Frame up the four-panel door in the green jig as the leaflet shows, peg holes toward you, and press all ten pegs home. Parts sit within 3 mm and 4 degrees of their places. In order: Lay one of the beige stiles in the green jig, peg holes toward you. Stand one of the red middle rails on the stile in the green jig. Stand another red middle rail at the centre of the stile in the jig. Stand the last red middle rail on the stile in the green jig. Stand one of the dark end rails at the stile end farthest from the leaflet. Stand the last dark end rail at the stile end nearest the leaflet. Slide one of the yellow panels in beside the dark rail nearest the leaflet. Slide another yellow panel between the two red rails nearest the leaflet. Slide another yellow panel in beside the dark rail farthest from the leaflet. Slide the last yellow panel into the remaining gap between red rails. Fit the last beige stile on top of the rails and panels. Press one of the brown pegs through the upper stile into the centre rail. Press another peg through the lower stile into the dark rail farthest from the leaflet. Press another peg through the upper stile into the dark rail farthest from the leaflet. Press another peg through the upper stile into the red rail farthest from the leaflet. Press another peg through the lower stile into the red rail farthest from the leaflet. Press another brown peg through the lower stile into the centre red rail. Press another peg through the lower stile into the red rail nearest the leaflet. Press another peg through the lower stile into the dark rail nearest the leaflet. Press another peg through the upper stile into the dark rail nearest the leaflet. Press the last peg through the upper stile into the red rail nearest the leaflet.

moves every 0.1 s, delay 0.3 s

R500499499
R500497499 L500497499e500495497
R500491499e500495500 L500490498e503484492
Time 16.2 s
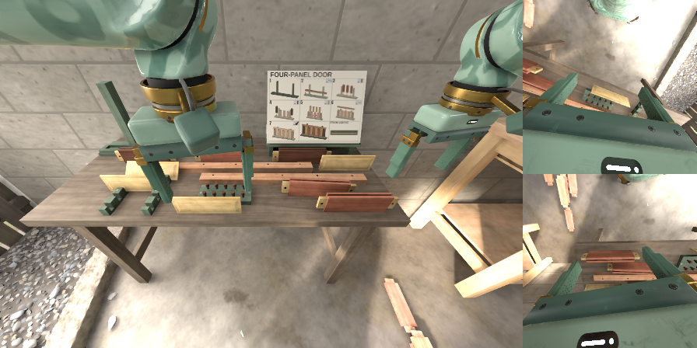C540 R580561321500600501402500480110e628524269 L479554299499600500402499479110e412501271 E488540

R500483498501500500500e500489499 L500482497501500500500e505474488
R501476497e500483498 L501477497e505471487
R501471498e498478498 L500472498e506469487
R500473499e498477499 L500473500e506472489
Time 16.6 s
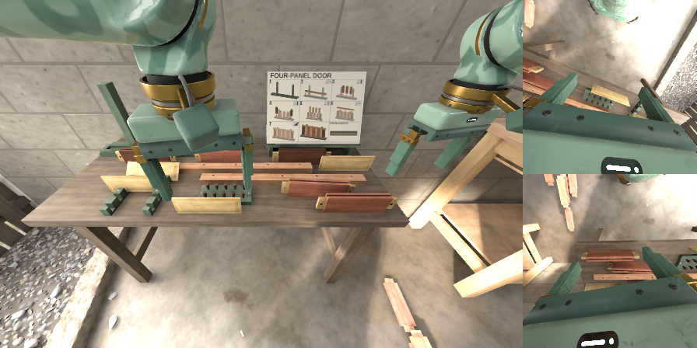C540 R579560322500600501402500480110e628525270 L478553300499600500402499479110e413500271 E488540

R500478500e498478498 L500478500e505476492
R500481500e499480498 L500481500e504479494
R500479500e499479498 L500480500e504478493
R500480500e499480498 L500480500e504478494
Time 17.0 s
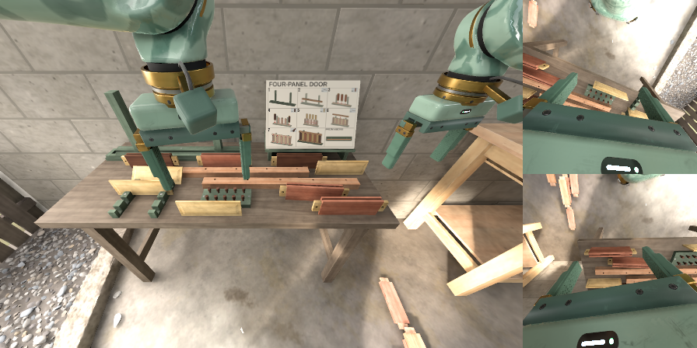C540 R579558326500600501402500480110e626526274 L478552304499600501402499480110e414497270 E488540

R500479500e498479499 L500479500e504478494
R500479500e498479499 L500479500e504479495
R500483500e498481499 L500483500e503481496
R500489500e499485500 L500489501500500500500e502484498
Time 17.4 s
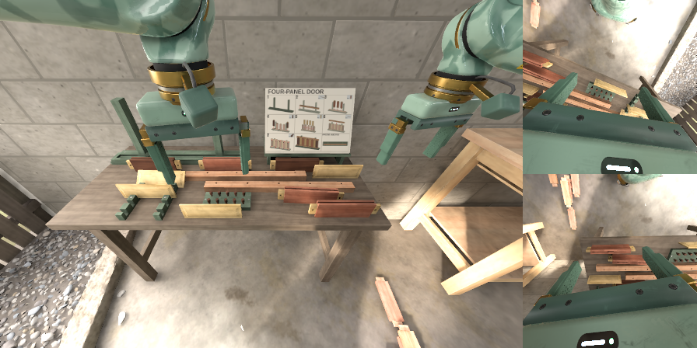C540 R578559330500600501402500480110e625526277 L477552308499600501402499480110e415497271 E488540

R500496500500500500500e499493501
Re500501501
L499500500
R500498500500500500500 L499498500500500500500
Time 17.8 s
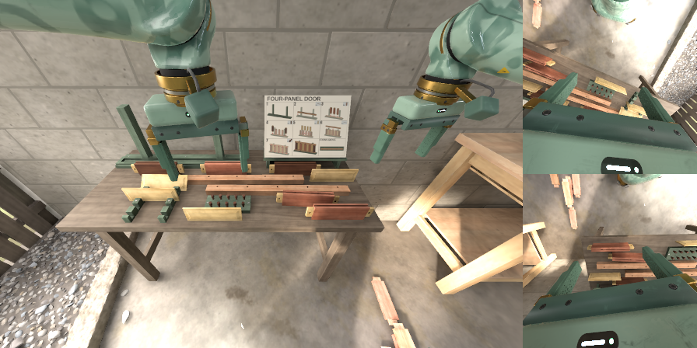C540 R577562333500600501402500480110e624527280 L476555312499600501402499479110e416497273 E488540

hold
hold
R499500500
R498500502501499501500
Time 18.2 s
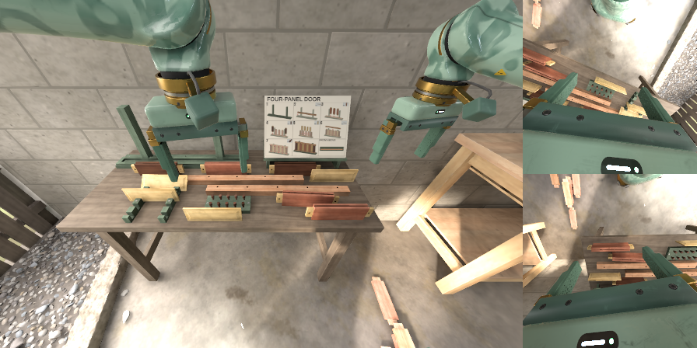C540 R577562333500600501402500480110e624527280 L476555312499600500402499479110e416497273 E488540

R496500504503499501500
R495500505505498502500
R493500507507497502500
R491500510508497503500
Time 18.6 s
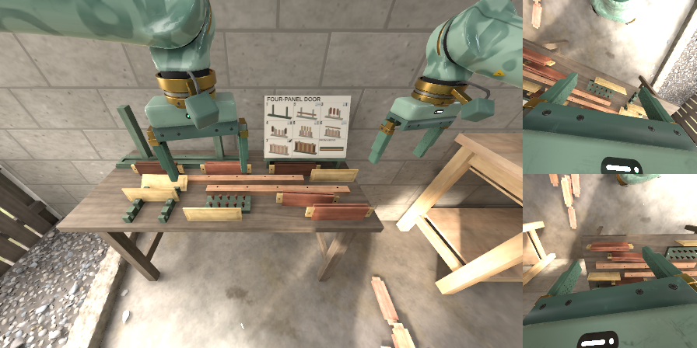C540 R577562334499600502402500479110e623527280 L476555312499600500402499479110e416497272 E488540

R489499513511496504500
R488498516513494504500
R486496518515493504500
R484493521518491505500
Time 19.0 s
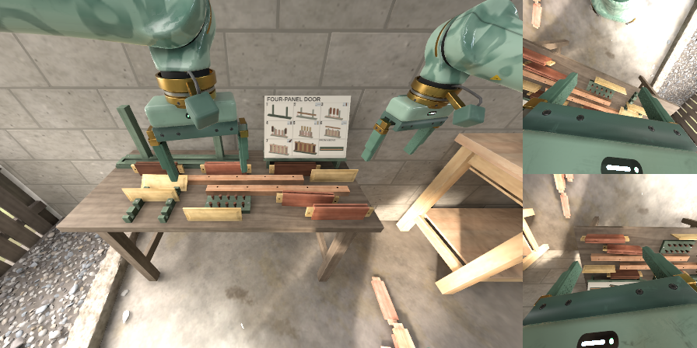C540 R573562338496599512403499475110e624528281 L476555312499600500402499479110e416497273 E488540

R483489523521490505500
R482484524524488504500
R480478525527487503500
R478471525530485503500
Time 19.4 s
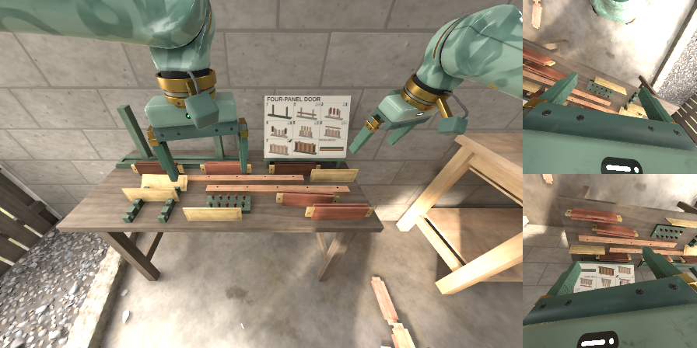C540 R567560346487593534407500464110e625531280 L476555312499600500402499479110e416497272 E488540

R477464522533483501500
R476457518537482499500
R477451513539482498500
R482447508541482496500
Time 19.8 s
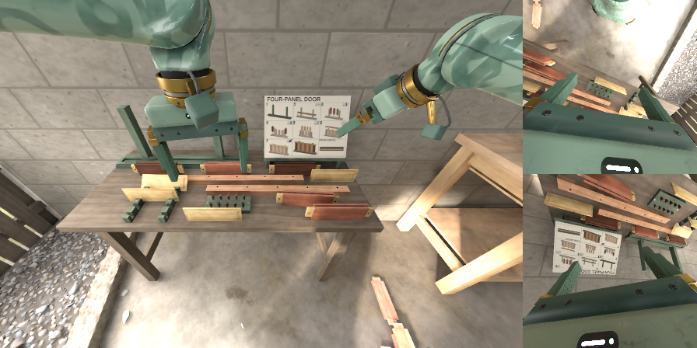C540 R558550357473572564416515448110e626534279 L476555312499600500402499479110e416497272 E488540

R491448503542485494500
R502454498540488493500
R512461495539490492500
R517468490537492489500
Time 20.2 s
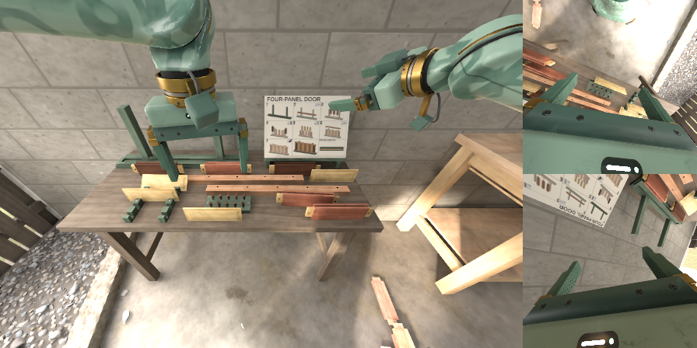C540 R550530362457531585432550447110e628537275 L476555312499600500402499479110e416497273 E488540

R516474483536493484500
R509479475536491478500
R499484467537489473500e507496473 Le501500500
R489488460539486469500e505491477
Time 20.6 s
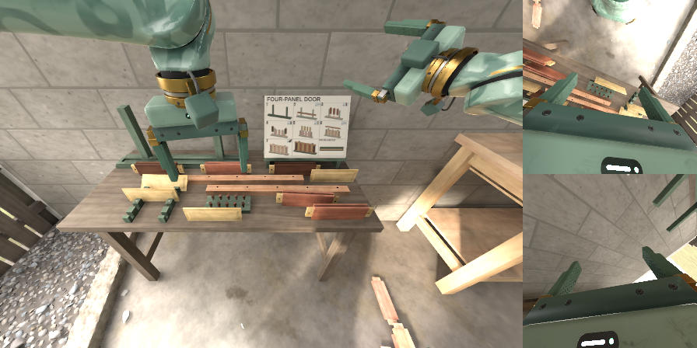C540 R555513358445487583452585481110e634542263 L476555312499600500402499479110e416497273 E488540

R478494452543483463500e503490482
R474504449542481460500e502491487
R476514452539481462500e501492492
R482527455536480460500e500492495
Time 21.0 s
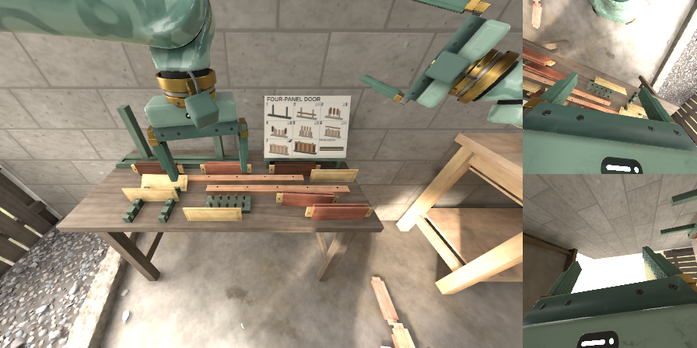C540 R553509345426476563487597522110e636541255 L476555312499600500402499479110e416497272 E488540

R490537460533480460500e500493496
R500545465529480460500e499491497
R510549471525480460500
R519549477521481461500
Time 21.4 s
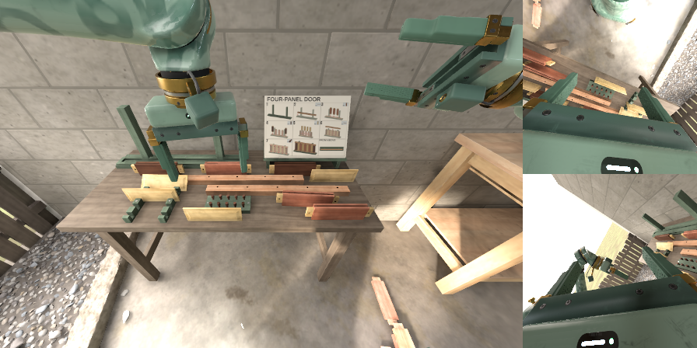C540 R544517325405499531523566572110e636537250 L476555312499600500402499479110e416497273 E488540

R528546482517482462500
R535542486513484463500
R539536489509486465500
R542530491507488467500
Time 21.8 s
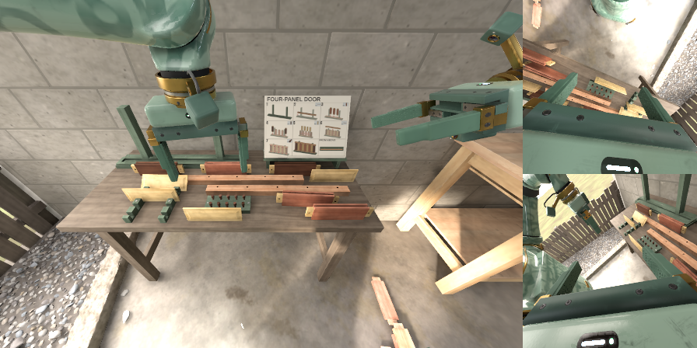C540 R549538314412545513525520595110e636533248 L476555312499600500402499479110e416497273 E488540

R542522492504490470500
R542516493502492471500e499491499
R540511494500494474500e498492502
R536506494499496478500e499494500
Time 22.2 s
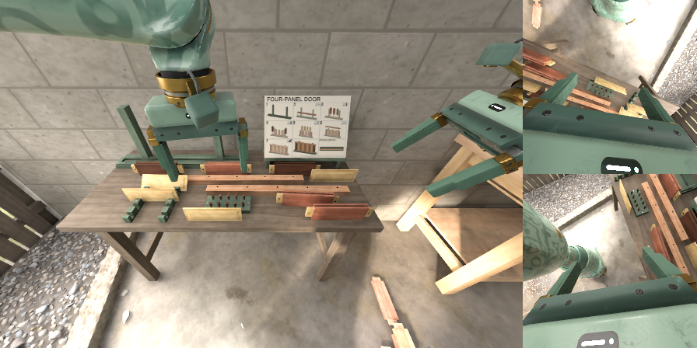C540 R566552310441581507510498599110e636530247 L476555312499600500402499479110e416497272 E488540

R533502494499497480500e499495500
R528499494499498483500e498495502
R524498495498499485500e499496502
R520497496498500488500e498495503
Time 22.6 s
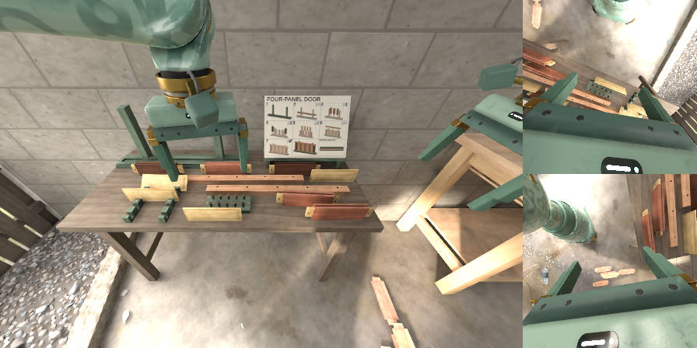C540 R582556307472596504501496600110e635527247 L476555312499600500402499479110e416497272 E488540

R516497496498500490500e499495500
R512497496499500492500e499496500
R509497497499500494500e499497501
R506497498499501496500e499498502
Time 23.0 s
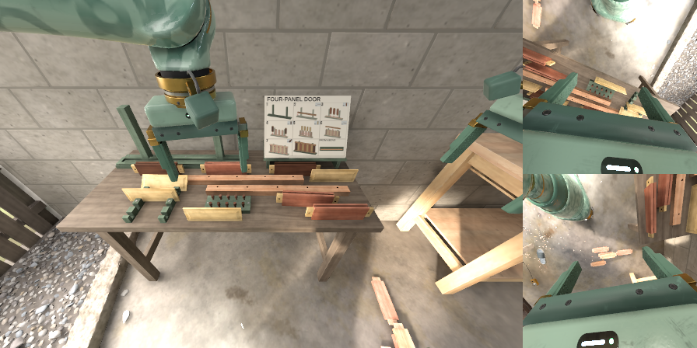C540 R592556305492600501499498600110e634525247 L476555312499600500402499479110e416497272 E488540

R504498499e500499500
R502499499500500499500
hold
hold
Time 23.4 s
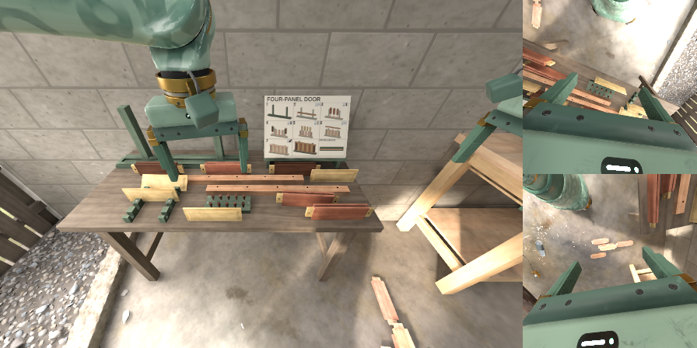C540 R596554304499600500500500600110e634523247 L476555312499600500402499479110e416497273 E488540

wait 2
L500500501501500499500
L499500503502499498500
L498501506503498497500
L496501510504498495500
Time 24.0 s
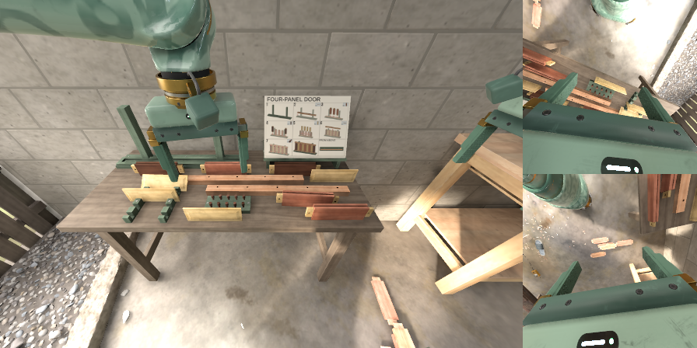C540 R596555304500600500500500600110e634523247 L476555312499600500402499479110e416497273 E488540

L495501513505498493500
L494501516507497492500
L493501520509496490500
L491500523511495489500
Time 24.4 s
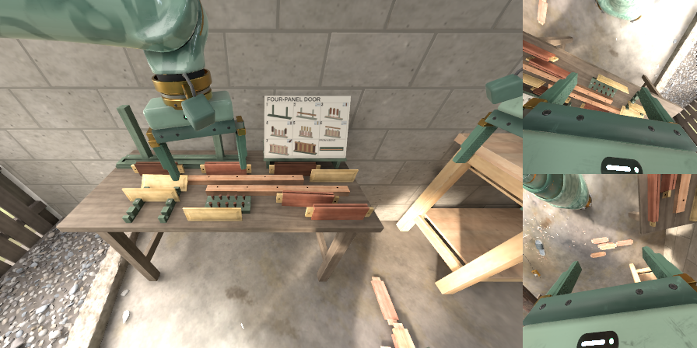C540 R596555304500600500500500600110e634523247 L475556315504600504403505477110e413499273 E488540

L489499525513495488500
L486497528515495487500
L483495529517495486500e469518487
L480492530518495485500
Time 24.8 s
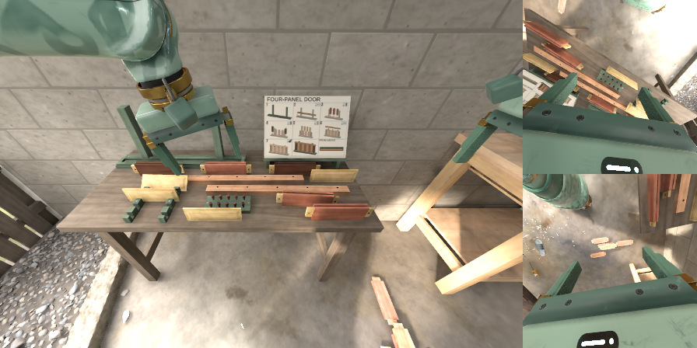C540 R596555304500600500500500600110e634523247 L472556323517597517406521474110e404504272 E488540

L476489530520495485500
L471486529523495485500
L466483525525496486500
L462479520527496487500
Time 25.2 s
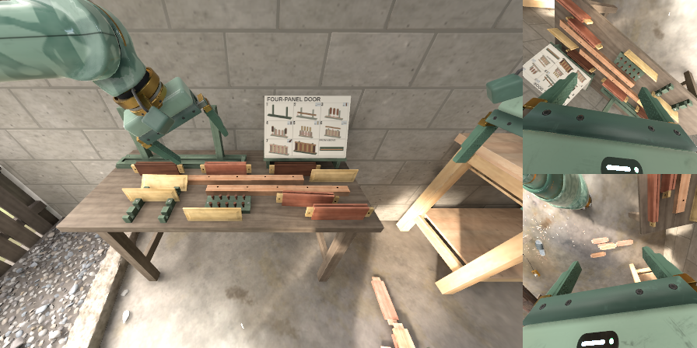C540 R596554304500600500500500600110e634523247 L465554335533585540414545475110e392512267 E488540

L459476514528497489500e469528465
L456474506530498491500e471527461
Re500500500 L456471497532499495500e475527457
L461465489536502502500
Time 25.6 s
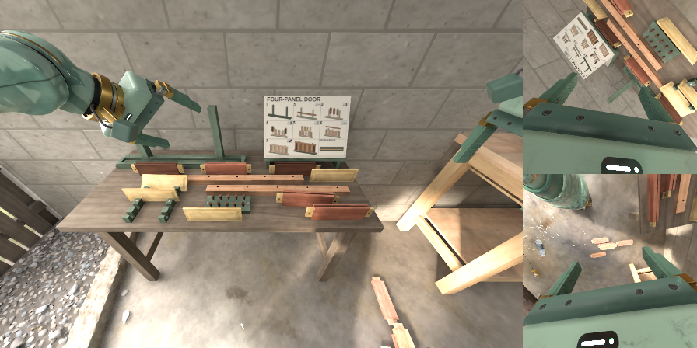C540 R596554304500600500500500600110e634523247 L452548346545558568427568490110e378524257 E488540

L471456483543506512500
L481450477549507523500
L489449470553507532500
R500500500 L495454463554505537500
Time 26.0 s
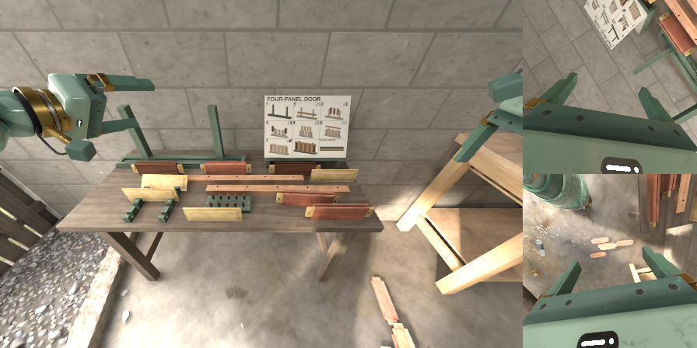C540 R596554304500600500500500600110e634523247 L433533345548513587430565529110e366537237 E488540

L499463456555503540500
L502476452554502543500
L506488449554502545500
L508503450551503546500
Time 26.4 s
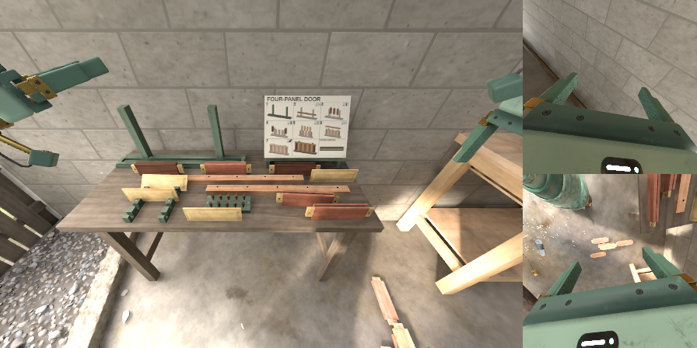C540 R596554304500600500500500600110e634523247 L429515334559478578420501560110e363541228 E488540

L508517452549504547500e500502478
L506529455546506548500e501501478
L501538460541508547500e502498480
L494544464537510547500
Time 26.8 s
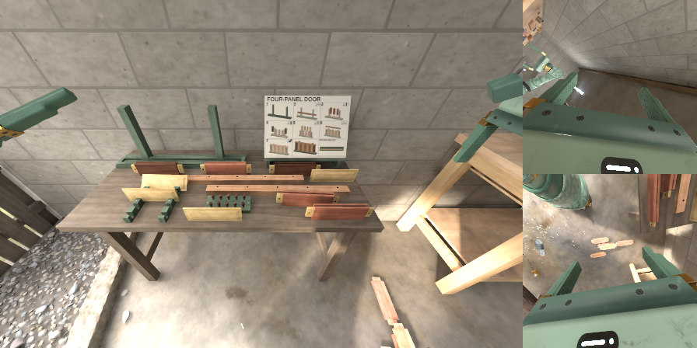C540 R596554304500600500500500600110e634523247 L430510314579472554451417529110e362543218 E488540

L488548467532512547500
L480549471527514546500e502492485
L473547473522516545500e503492487
Re500499500 L467542475517516542500e503487487
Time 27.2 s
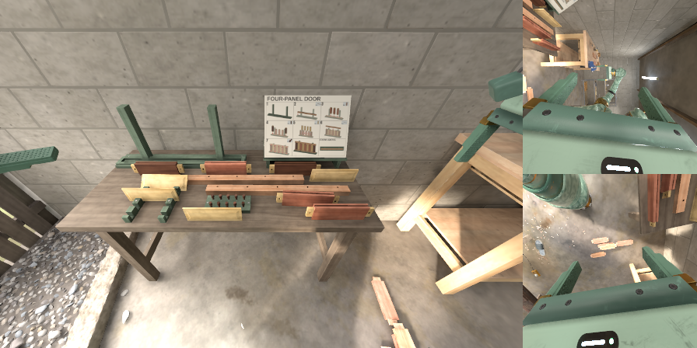C540 R596554304500600500500500600110e634523247 L430527294592512536526410465110e363542206 E488540

L463538476512516540500e504486488
L459534476508518540500e504484491
L459524477504517536500e503487493
L460517478501515531500e503489494
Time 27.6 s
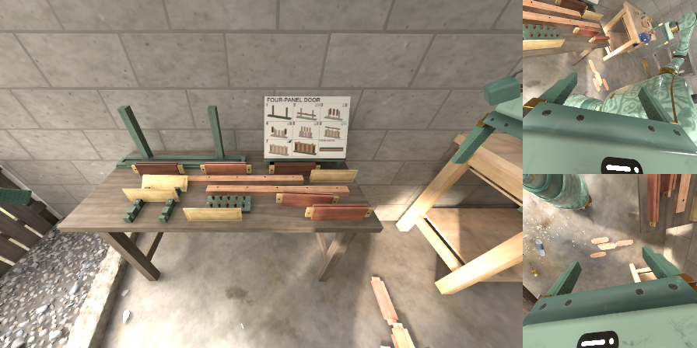C540 R596555305500600500500500600110e634524248 L419547283577557528558453434110e364538200 E488540

L462511479499513528500e503489494
L465506480497512525500e503489496
L469502482496511522500e503489497
L473499484496509519500e503490497
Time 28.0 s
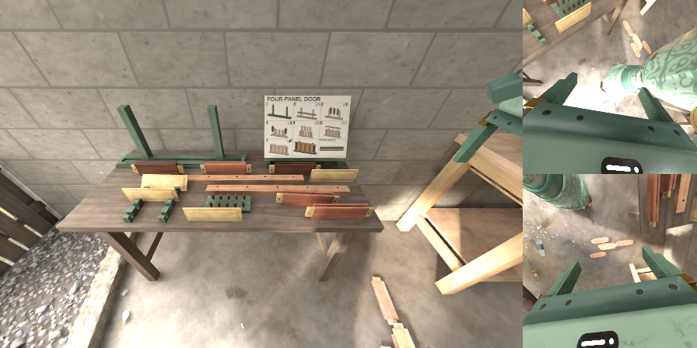C540 R596554304500600500500500600110e634523247 L403556274549585519557484420110e365532196 E488540

L477497485496508516500e503491497
L480496487496506514500e503491498
L484495490496505511500e502492500
L488495492496504509500e502492500
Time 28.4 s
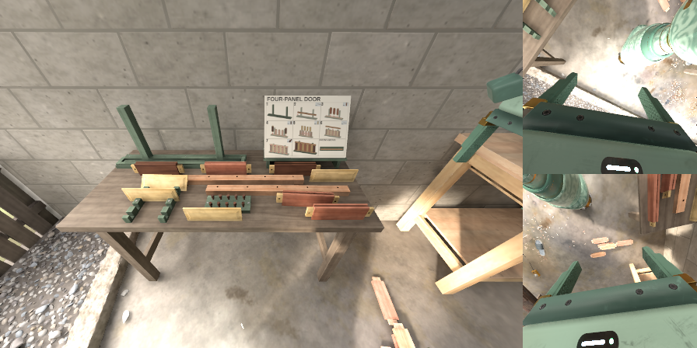C540 R596554304500600500500500600110e634523247 L390557267522597509547498412110e367527194 E488540

L491496494497503507500e501495500
L494497495498502505500e501497500
L496498497499501503500e501498500
hold
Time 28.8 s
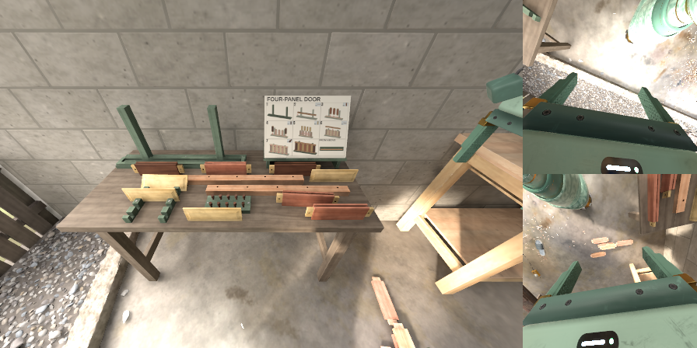C540 R596554304500600500500500600110e634523247 L382555262505600502541500409110e368524194 E488540

hold
hold
E510510
E530528
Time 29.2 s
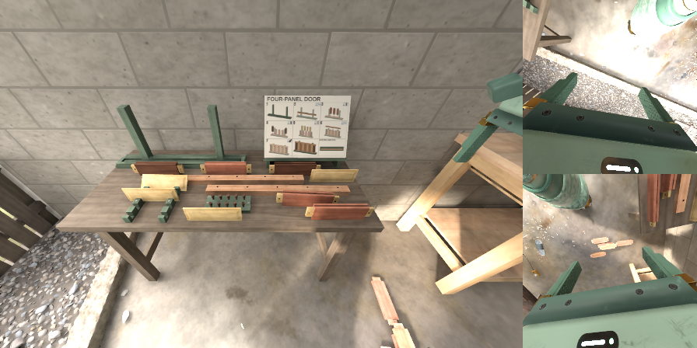C540 R596554304500600500500500600110e634523247 L381554261500600500539500408110e368523193 E488540

E547545
E548545
hold
hold
hold
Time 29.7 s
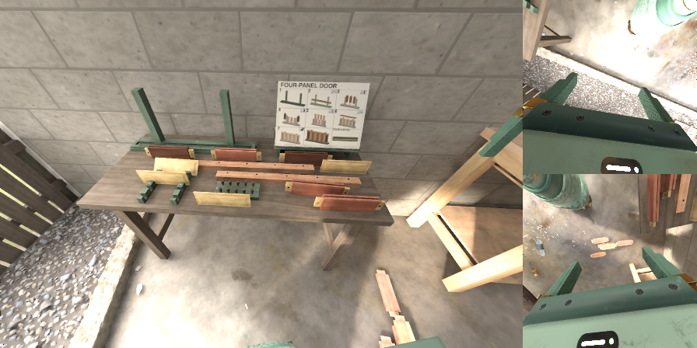C546 R603552296500600500509500600110e635521235 L384552272500600500530500405110e366521206 E494545

hold
hold
hold
hold
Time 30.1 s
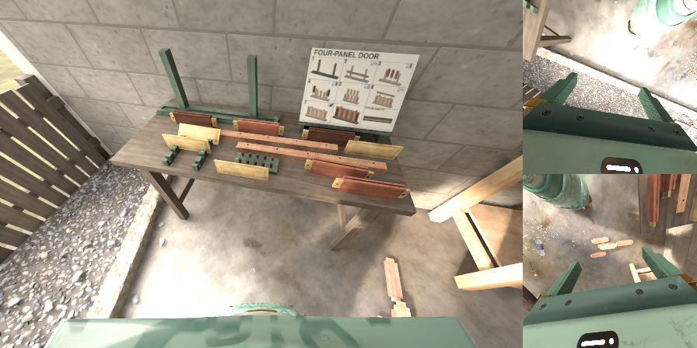C551 R609550285500600500520500598110e635519222 L390550286500600500520500402110e364519222 E500551

R497510502500499500490 L500510500500501500490
R494521505500498500481 L499521500500501500469
R490533509500498500500 L499534500
R486542512500497500494 L499544499500500501478
R483546515500496500500 L500550499
R481545516500496500493 L500550499500500500497
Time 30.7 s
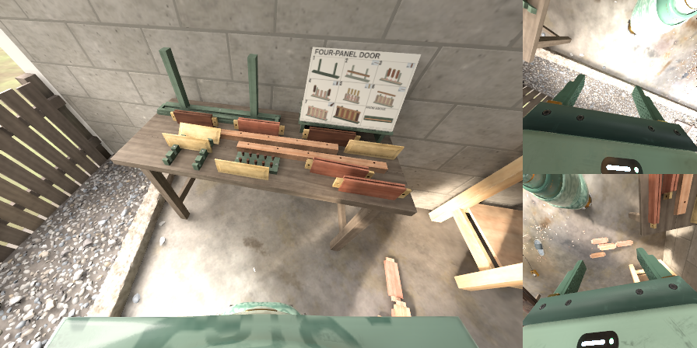C551 R608554286500600500519500598091e636522223 L390555286500600500519500402079e364521222 E500551

R479543519501497500500 L500550500
R476541521501497500494e498546535 L499548500
R474538523500497500500e494548537 L499538500
R472537525500497500494e488545539 L500527499
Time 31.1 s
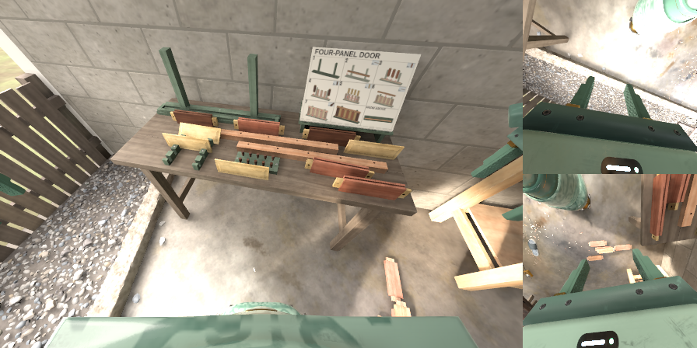C552 R602573292500600499514501599078e638532231 L389575286500600500519500402054e363525219 E500551

R471534526501497500500 L500514500
R469532527501498500496e482529537
R468529528501498500500e480521537
R467526529501498500500e479513537
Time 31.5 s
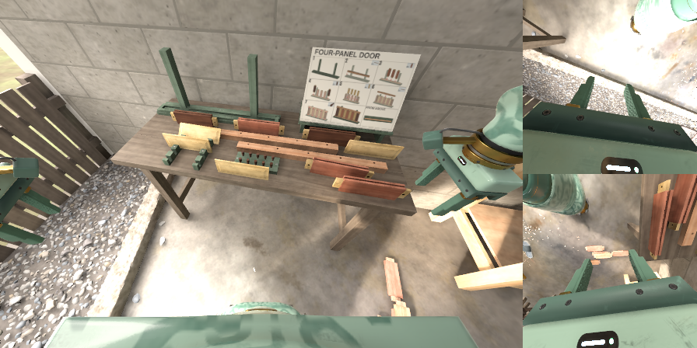C552 R591591302500600499510501600066e635552247 L389592286500600500519500402054e363527220 E500551

R466525530501498500500e477510536
R466525530501498500500e475508535 L500500499
R467524530e474505533
R466525531501498500500e472504533
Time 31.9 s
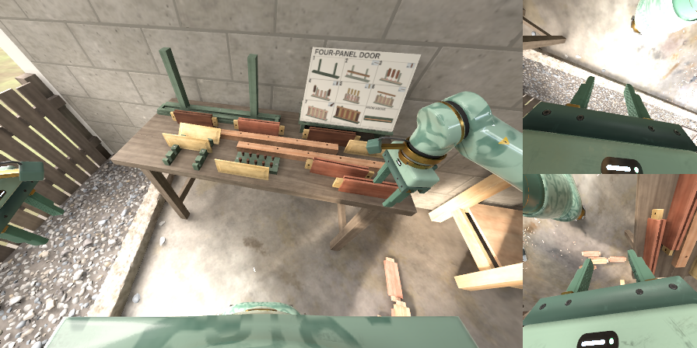C552 R577604314500600499506501600062e627562263 L389593286500600500519500402054e363527220 E500551

R467525531e470506531
R468524529501498501500e469506528
R474518523e475503521
R482512517e481502514
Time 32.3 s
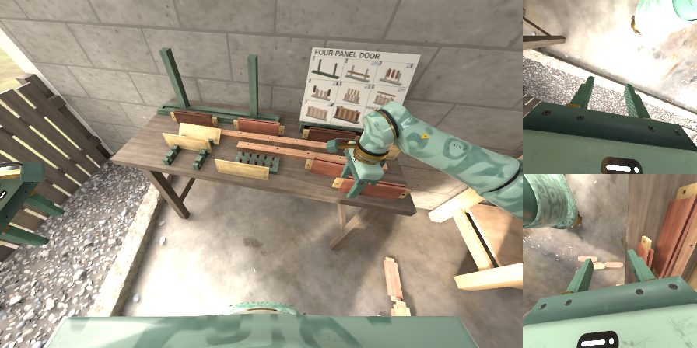C552 R562615327501600500503500600062e615565278 L389594286500600500519500402054e363527220 E500551

R492507509501500500500
R498502503
hold
hold
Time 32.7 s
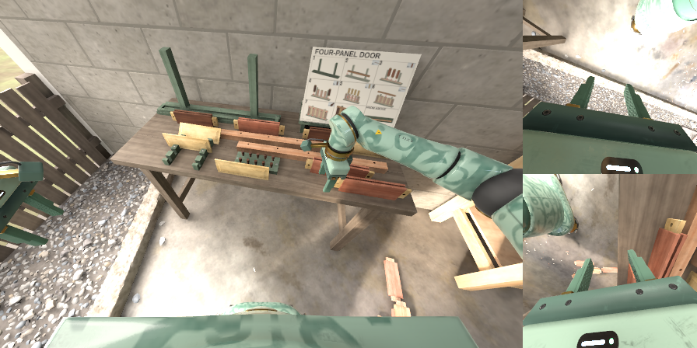C552 R550623337501600500501500600062e604567288 L389593286500600500519500402054e363527220 E500551

hold
hold
hold
R501499500
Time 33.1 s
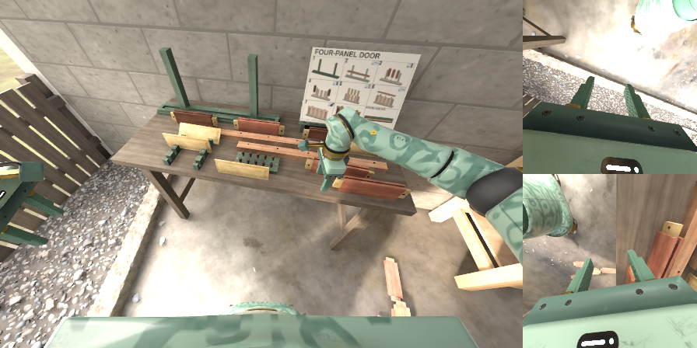C552 R550623338501600500501500600062e603567288 L389594286500600500519500402054e363527220 E500551

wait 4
B503502499
B506504497
B509505496
B512507495
B515509493
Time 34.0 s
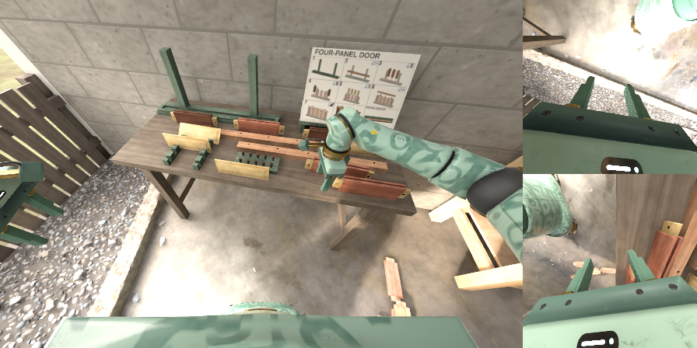C551 R550623338501600500501500600062e603567289 L389593286500600500519500402054e362527220 E500551

B518510491
B520511491
R500500500 B523513490
B525515489
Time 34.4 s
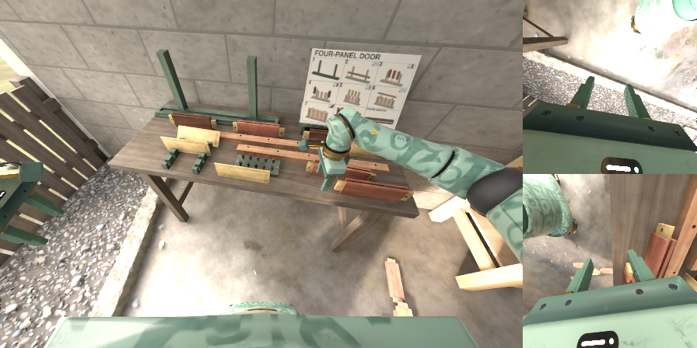C551 R550623338501600500501500600062e603567289 L389593286500600500519500402054e362527220 E500551

B527516488
B528516487
B529516487
B530517486
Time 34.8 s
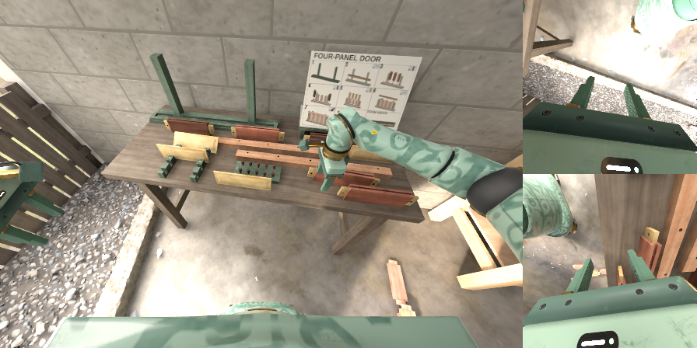C551 R550623338501600500501500600062e603567289 L389593286500600500519500402054e362527220 E500551

B530518486
B534517488
B533514491
B532512493
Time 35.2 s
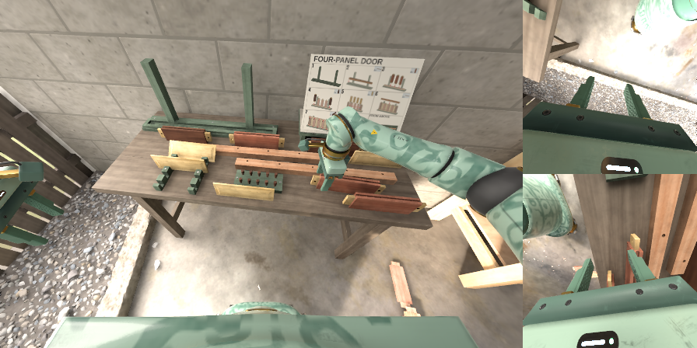C552 R550624337501600500501500600062e603567287 L389594285500600500519500402054e362527218 E500551

B528510495
B527509497
B528516487
B527518485
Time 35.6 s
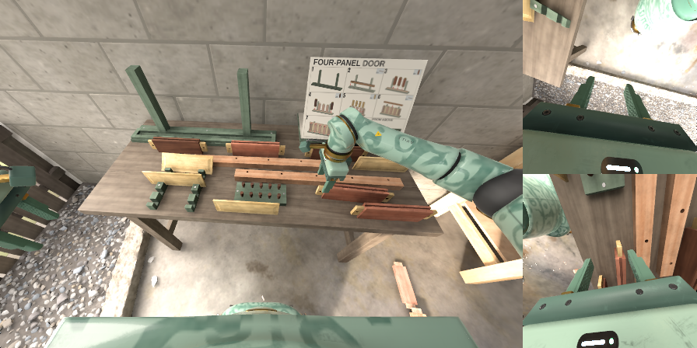C552 R550622336501600501501499600062e605566287 L389593284500600501519501402054e363525217 E500551

B524519486
B520517488
B519515490
B517512491
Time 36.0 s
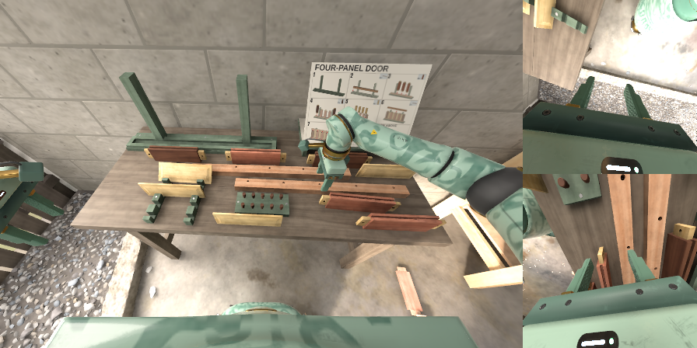C552 R550624337501600500501500600062e603567287 L389594286500600500519500402054e363527219 E500551

B514510493
B511508495
B508505496
B505503497
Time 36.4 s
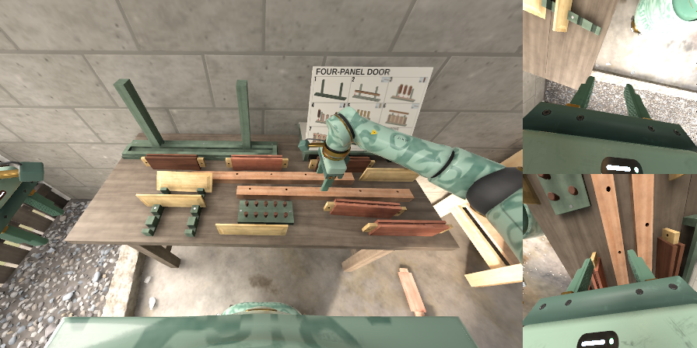C552 R550624338501600500501500600062e604567288 L389594286500600500519500402054e363527219 E500551

hold
hold
hold
R500507500
